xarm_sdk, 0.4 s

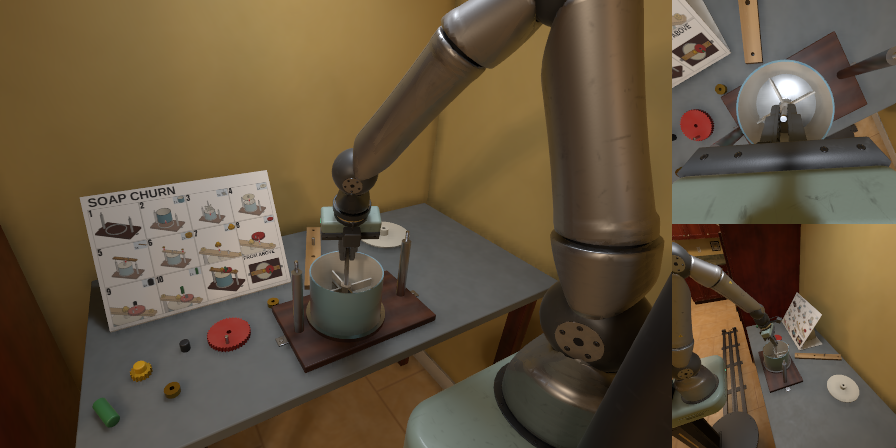R 451 112 980, 31 -14 -94, -41 -91 0, 9. Camera -114 441 1401, 78 -41 -47, -46 -89 1
arm.set_servo_cartesian([451.4, 112.1, 979.9, -179.9, -20.0, -23.9])
arm.set_gripper_position(71)

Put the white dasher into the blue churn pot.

arm.set_servo_cartesian([451.3, 112.1, 978.9, -179.9, -20.0, -23.9])
arm.set_gripper_position(233)
